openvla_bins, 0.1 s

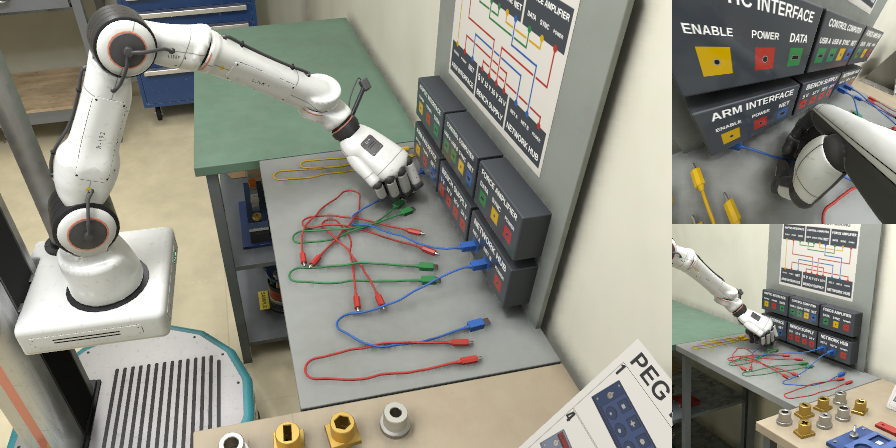R 150 -84 1344, 32 55 77, 68 43 -59, 4, tips 24 48 154, 25 85 157, 9 62 105, -14 57 94, -30 55 85. Base. Camera 775, -3 -78 -62

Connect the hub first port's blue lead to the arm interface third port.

128 128 128 128 128 128 7 128 128 128 128 128 128 128 128 128 128 128 128 128 128 128 128 128 128
